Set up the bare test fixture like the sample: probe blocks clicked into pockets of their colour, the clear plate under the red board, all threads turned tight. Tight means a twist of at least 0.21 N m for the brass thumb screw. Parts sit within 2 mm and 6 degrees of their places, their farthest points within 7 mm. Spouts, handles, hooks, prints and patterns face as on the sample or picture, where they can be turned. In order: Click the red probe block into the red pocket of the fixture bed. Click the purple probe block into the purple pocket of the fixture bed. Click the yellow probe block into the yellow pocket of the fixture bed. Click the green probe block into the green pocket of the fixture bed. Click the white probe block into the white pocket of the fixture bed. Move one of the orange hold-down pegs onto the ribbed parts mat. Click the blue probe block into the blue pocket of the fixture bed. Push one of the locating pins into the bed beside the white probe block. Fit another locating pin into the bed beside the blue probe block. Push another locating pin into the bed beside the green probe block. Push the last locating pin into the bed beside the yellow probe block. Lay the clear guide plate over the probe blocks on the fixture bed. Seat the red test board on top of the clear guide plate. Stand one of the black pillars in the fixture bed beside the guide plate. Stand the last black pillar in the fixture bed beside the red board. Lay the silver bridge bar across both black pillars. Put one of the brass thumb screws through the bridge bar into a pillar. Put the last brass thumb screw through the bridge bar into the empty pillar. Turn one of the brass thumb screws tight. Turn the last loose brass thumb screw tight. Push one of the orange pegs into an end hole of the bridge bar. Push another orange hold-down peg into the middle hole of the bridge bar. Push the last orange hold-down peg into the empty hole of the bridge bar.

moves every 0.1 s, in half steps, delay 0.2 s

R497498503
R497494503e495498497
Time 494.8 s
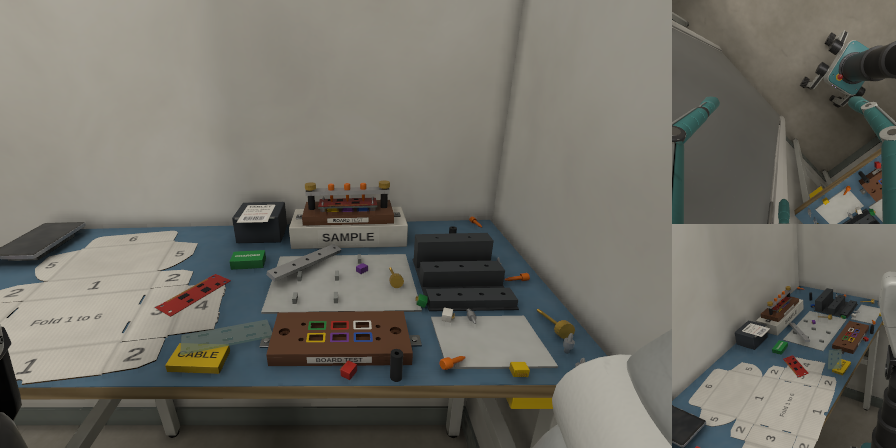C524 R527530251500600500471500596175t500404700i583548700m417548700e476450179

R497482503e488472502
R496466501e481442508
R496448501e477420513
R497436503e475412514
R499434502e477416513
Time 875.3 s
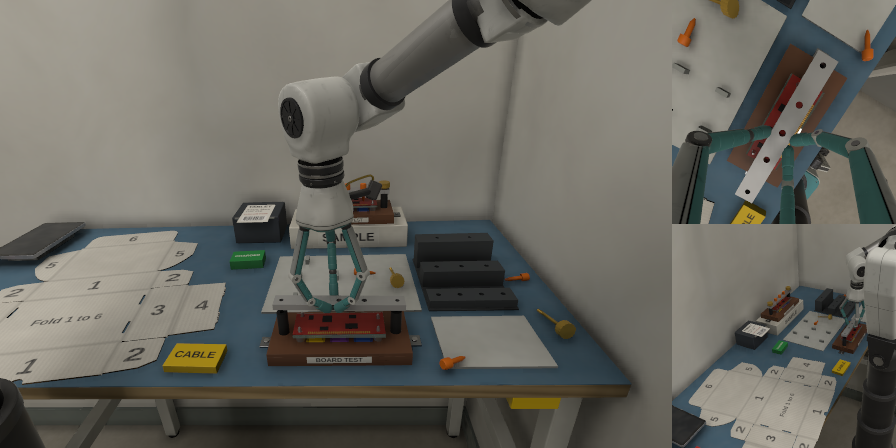C524 R497588372503600505497505400020t500476699i507510696m493510696e545470312

R495510497503500497500
R495510497
R495508497
R497506497
hold
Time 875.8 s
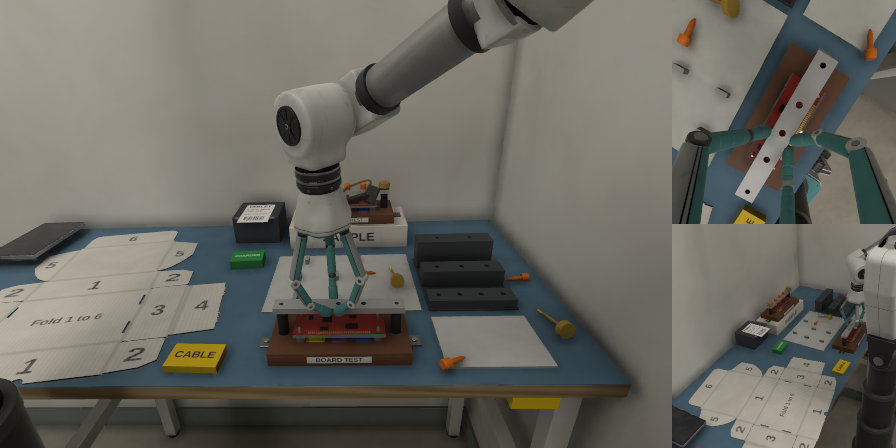C524 R497590372505600507497507400020t500476699i507510696m493510696e545471313

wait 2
R498500499t500510498i498494499m502494499
Rt500503499i499498499m501498499
Rt500499500i501500500m499500500
Rt500499500i501501500m499501500
Rt500499500i502501500m498501500
Rt500498500i503501500m497501500
Rt500495500i508503501m492503501
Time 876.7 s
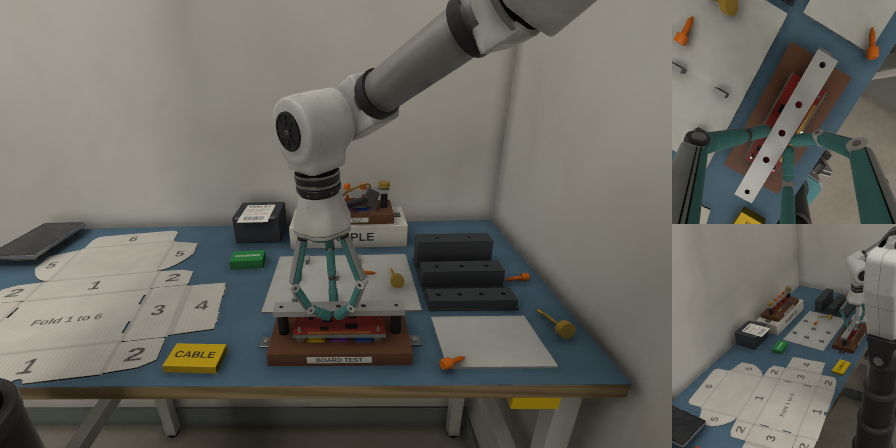C524 R497591372505600507497507400023t500474700i508511696m492511696e545471314

Rt500493500i513504502m487504502
Rt500496500i513503503m487503503
Rt500501500i510502502m490502502
R498496499t500501500i507501501m493501501
R497488497t500499500i505502500m495502500
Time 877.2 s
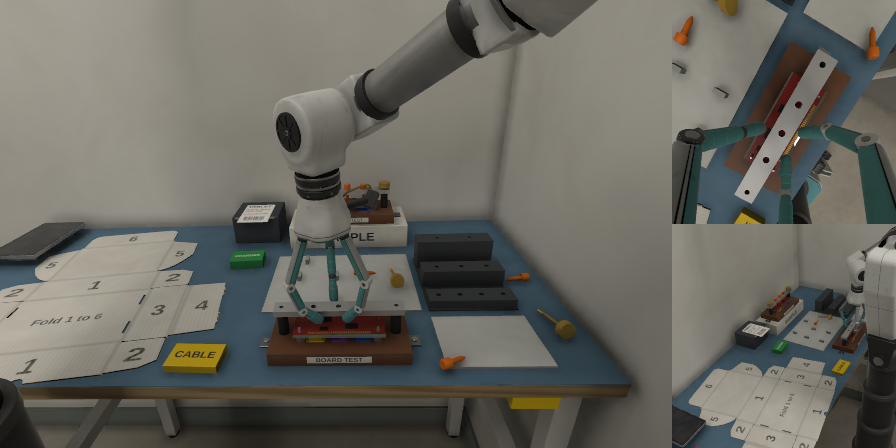C524 R497591372505600507497507400045t500467700i522515699m478515699e545471314

R497480497
R498474499i502501500
R498472499
R498478499
hold
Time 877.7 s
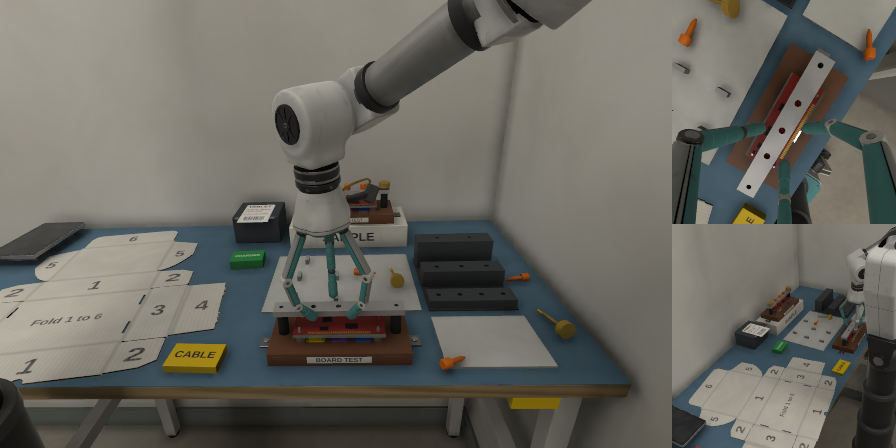C524 R497589372505600507497507400053t500467700i528517699m472517699e545471312

hold
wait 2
R501490502502500499500
R507482508504500499500t500503500i498499500m501498500
R520474523509498502500t500505500i496497500m503497500
R533470540513496502500t500505500
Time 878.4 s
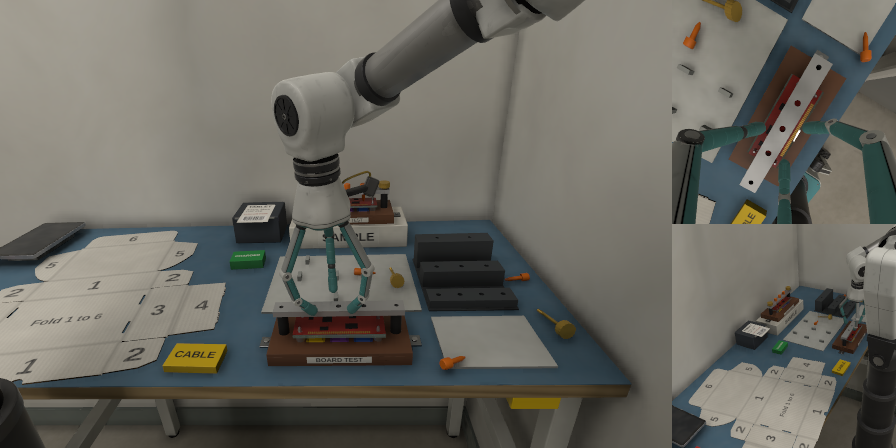C524 R497586372505600507497507400053t500467700i529517699m472517699e545469311

R553474564520496502500i497498500m504498500
R566480580524496503500t500505499i495497499m506497499
R577494590524494503500t500501500i499500500m501500500
R581506595526494503500t500499500
R581518595526494503500
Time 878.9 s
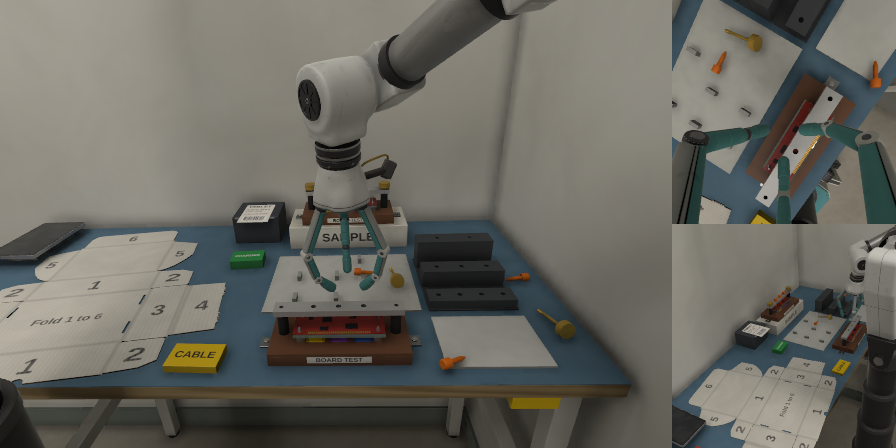C524 R505582382504599517499517401041t500473699i524514699m477513699e545466307

R578528593526496503500
R572538585526496503500
R564544575523496501500
R551540558519496501500
R535532542515496500500
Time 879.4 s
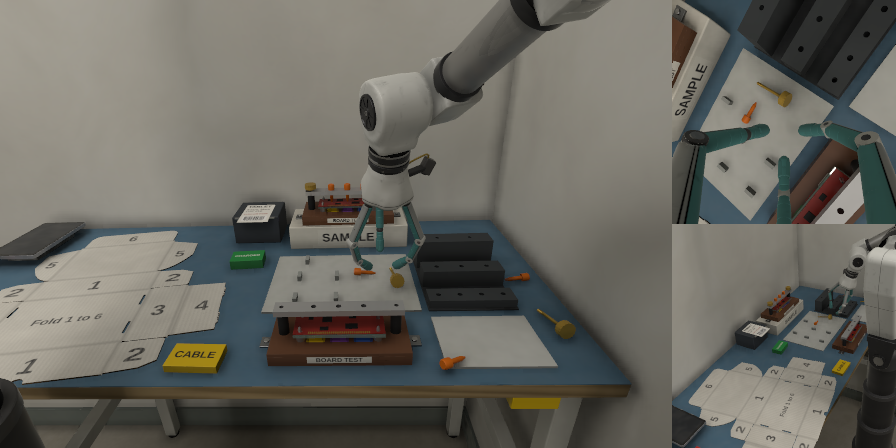C524 R521586403500594533502533406042t500472699i523514699m476514699e545468309

R520518523510498499500
hold
hold
hold
hold
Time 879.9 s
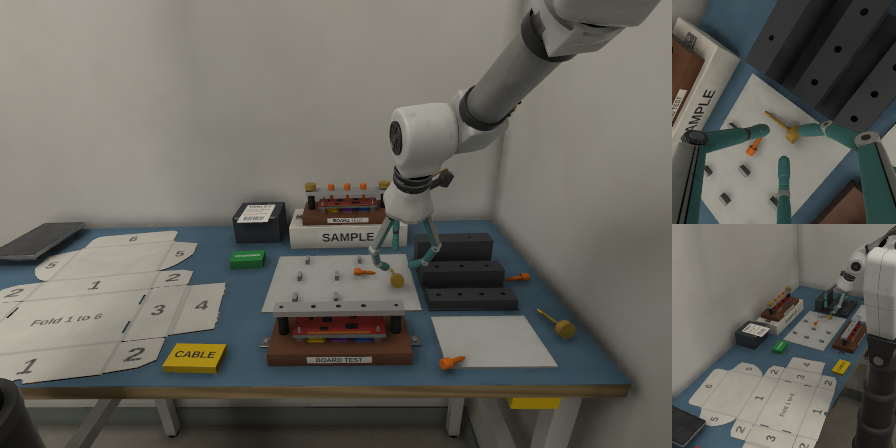C524 R529592412499591542504542409042t500472699i523514699m476514699e545471313

hold
hold
R493498498
hold
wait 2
R496508499501500502500
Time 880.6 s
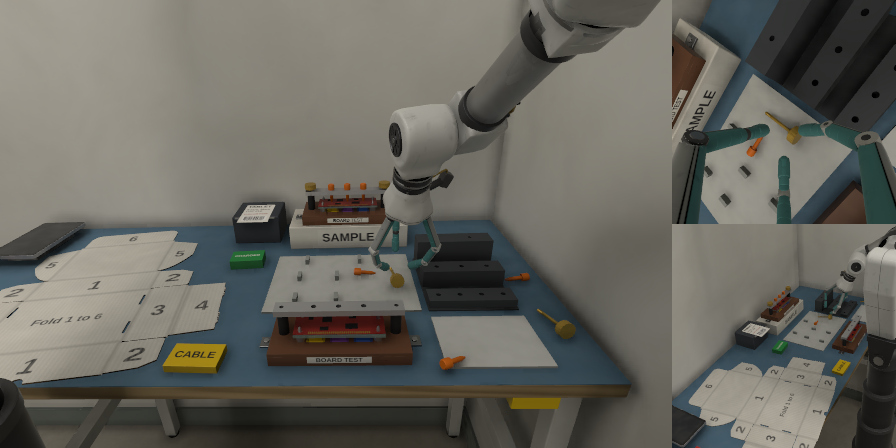C524 R528592412499591542504542409042t500472699i523514699m476514699e545471313

R497518503
R497534505501498502500
R496542507
R496544507502498499500
R496538507e498518528
R495528504
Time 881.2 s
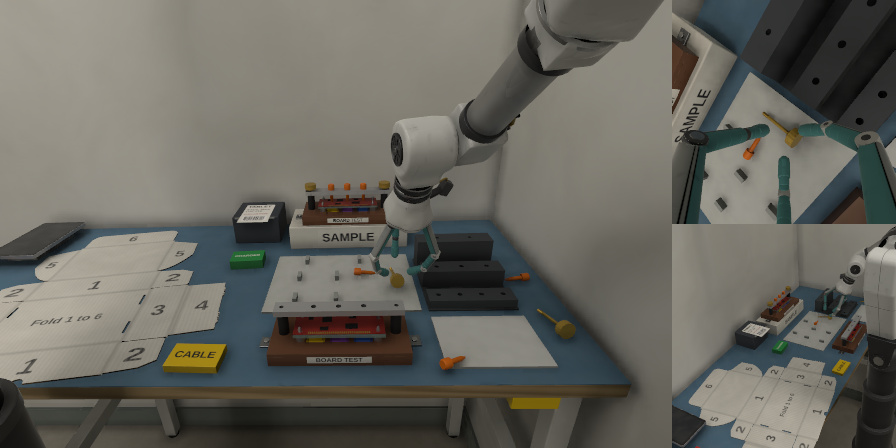C524 R528597413497590542504543410042t500472699i523514699m476514699e545473316

R497516503
R494508502
hold
hold
hold
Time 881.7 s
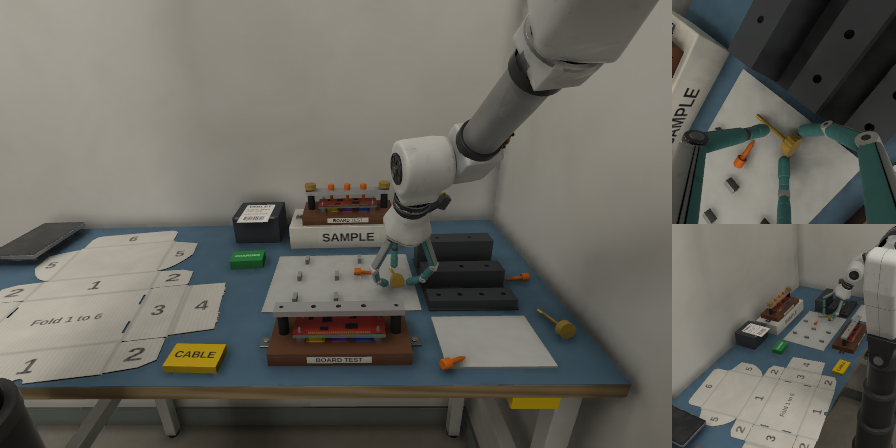C524 R528603415497590543505543410042t500472699i523514699m476514699e545476320

Rt500503500i498499500m501499500
Rt500508500i494496500m506496500
Rt500501500i499499500m501499500
Rt500505499i494496499m507496499
Rt500502500i499499500m501500500
Rt500504500i497498500m503498500
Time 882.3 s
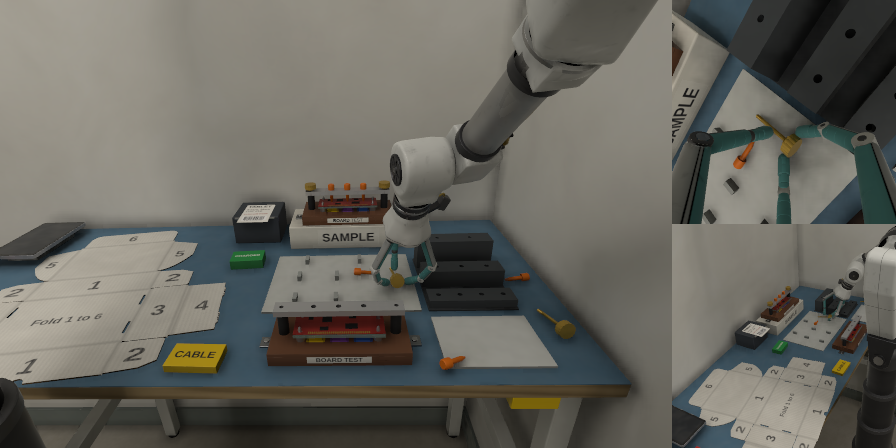C524 R528603415498590543505543410033t500478699i520511699m480511699e545476320

Rt500503501i501501501m498501501
Rt500502499i496498499m504498499
Rt500505498i490495497m509495497
Rt500505498i489494497m511495497
Rt500506499i489495497m511495497
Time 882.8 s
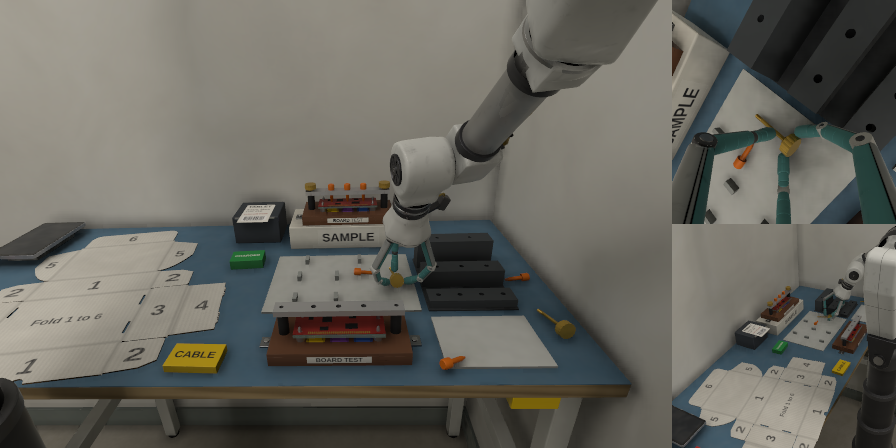C524 R528603415498590543505543410029t500482699i519511700m480511699e545476320

R495496497t500503499
hold
hold
hold
hold
